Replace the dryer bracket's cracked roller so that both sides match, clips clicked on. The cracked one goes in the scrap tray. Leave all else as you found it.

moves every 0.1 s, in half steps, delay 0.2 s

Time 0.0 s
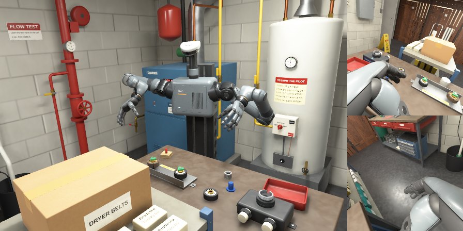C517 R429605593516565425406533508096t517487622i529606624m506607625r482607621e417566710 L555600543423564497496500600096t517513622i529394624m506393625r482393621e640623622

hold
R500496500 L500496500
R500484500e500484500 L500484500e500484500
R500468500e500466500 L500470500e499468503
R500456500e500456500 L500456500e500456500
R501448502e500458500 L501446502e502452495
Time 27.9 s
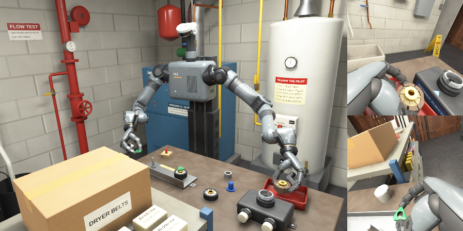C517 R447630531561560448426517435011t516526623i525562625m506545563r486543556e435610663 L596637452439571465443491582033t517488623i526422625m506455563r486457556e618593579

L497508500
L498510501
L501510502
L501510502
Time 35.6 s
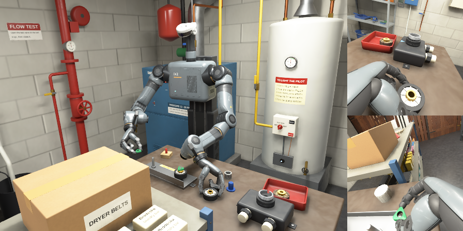C517 R447630532561560448426517435011t516526623i525562625m506545563r486543556e435610663 L529647462478571433403491523033t517489624i526421625m506456574r487460566e567611573

L500460500t504475496i498524494m500500497r500500497
L495444504m500500497e509494492
L490438510500504500500t506475496m500500497r500500497
L484444518500516500500
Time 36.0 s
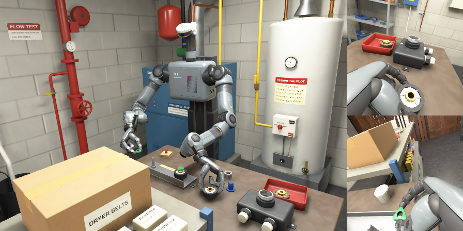C517 R447630531561560448426517435011t516526623i525562625m506545563r486543556e435610663 L529643462478571433403491523032t514488623i526423625m506456570r487460562e568611572

L478452523500528500500m500500497r500499497
L471458531500534500500
L465462536500536500500m500500497r500499498
L462470539500536500500
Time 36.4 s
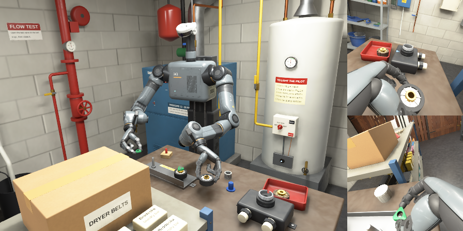C517 R447630531561560448426518435011t516526623i525562625m506545563r486543556e435610663 L526631466470571436406491534032t515488623i526422625m506456567r487459559e572611573

L460476540500538500500e536504512
L459486541500538500500m500499499r500499499e536502512
L458492544500536500500e530504515
L454496545501536502500e525504516
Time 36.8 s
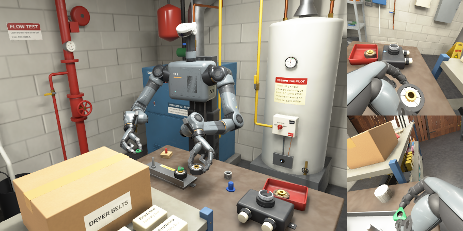C517 R447630532561560448426517435011t516526623i525562625m506545563r486543556e435610663 L519625473456571445417491554032t515488624i526422625m506456564r487458557e579613577

L454498545501538502500e526502513
L455500544500538500500e523500510
L454500545498536501500e522500508
L454498545498536501500
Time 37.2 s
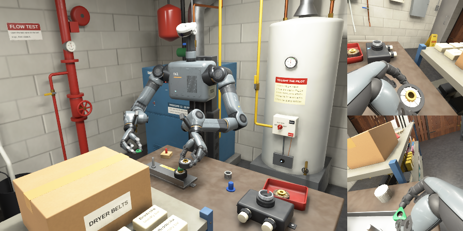C517 R447630532561560448426517435011t516526623i525562625m506545563r486543556e435610663 L507623484441571461437491577032t515488624i526422625m506455563r486458556e585613579

L455498544500536500500
L454498545501536502500
L453498543501538502500
L453498543500538500500t506475496e514486486
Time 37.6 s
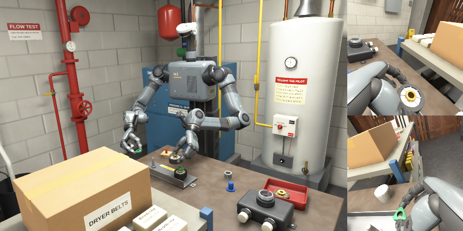C517 R447630532561560448426517435011t516526623i525562625m506545563r486543556e435610663 L497623495433571478460492591032t515488624i526422625m506455563r486458556e589613580

L453500543500536500500e512484483
L454500542500536500500
L454500542500536500500
L457502540501536502500
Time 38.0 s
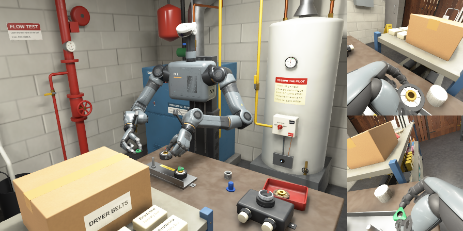C517 R447630532561560448426517435011t516526623i525562625m506545563r486543556e435610663 L487623505430571497487491599032t516488624i526422625m506455563r486458556e591611578

L460506537501534502500
L464510532500530500500
L467516529500528500500
L475516523500522500500
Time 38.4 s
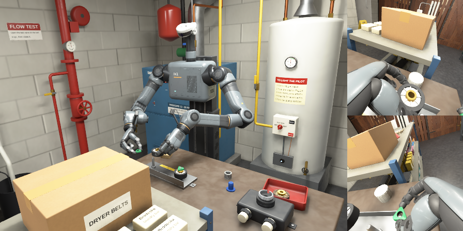C517 R447630532561560448426517435011t516526623i525562625m506545563r486543556e435610663 L478624513430571514510491599032t517488624i526422625m506455563r486458556e591608574

L483514517500516500500
L491508508
hold
hold
